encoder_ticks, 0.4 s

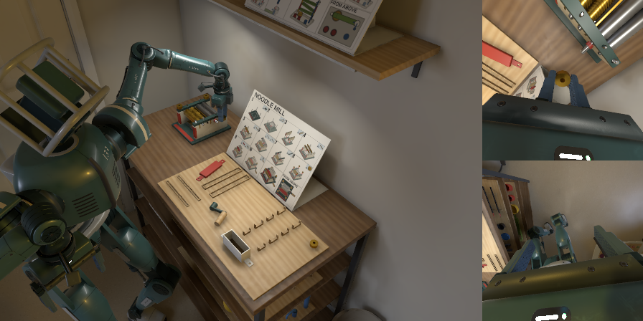R joints 129 70 -90 129 -55 109 -100, 281 -266 1114, -1 0 -100, -26 -97 0, 110. L joints 46 121 -71 90 -67 71 149, 183 668 941, 0 -1 -100, -2 100 -1, 26. Torso joints 361. Base. Camera 785 -533 1854, -30 69 -65, 92 39 0
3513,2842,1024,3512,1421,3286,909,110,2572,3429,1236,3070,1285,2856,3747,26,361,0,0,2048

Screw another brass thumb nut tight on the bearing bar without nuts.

3514,2841,1025,3511,1422,3288,908,110,2560,3369,1206,2808,1342,2904,3831,0,360,0,0,2048
